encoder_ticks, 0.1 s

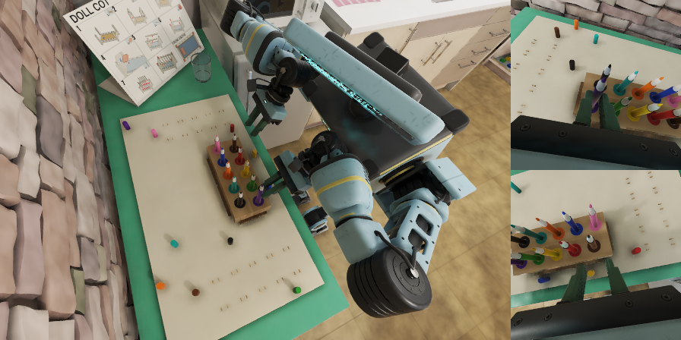R joints 150 40 -81 139 91 -97 99, 411 -140 142, 48 -1 -88, 0 -100 1, 33. L joints 149 24 -93 139 61 -99 113, 458 67 123, 77 -1 -64, 0 -100 1, 13. Torso joints 234. Base. Camera 640 279 719, -27 -41 -87, -91 39 10
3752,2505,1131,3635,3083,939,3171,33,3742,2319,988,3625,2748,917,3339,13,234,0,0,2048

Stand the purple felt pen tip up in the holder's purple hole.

3752,2505,1131,3635,3083,939,3171,33,3735,2317,980,3628,2736,917,3344,0,234,0,0,2048
